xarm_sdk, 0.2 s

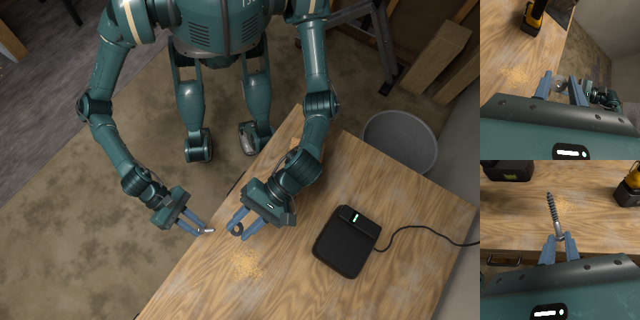R 560 -151 67, 57 61 -55, 80 -57 19, 18. L 611 -46 224, 38 -70 -60, -56 -69 45, 32. Camera 739 -71 954, -38 7 -92, 17 99 1
right.set_servo_cartesian([559.9, -151.0, 67.4, 160.5, -54.3, 70.4])
right.set_gripper_position(140)
left.set_servo_cartesian([611.0, -45.6, 224.4, 143.1, -41.5, -12.7])
left.set_gripper_position(247)

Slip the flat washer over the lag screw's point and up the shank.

right.set_servo_cartesian([561.4, -145.6, 77.0, 162.0, -56.7, 67.2])
right.set_gripper_position(0)
left.set_servo_cartesian([601.0, -66.5, 187.4, 140.2, -40.5, -9.6])
left.set_gripper_position(221)
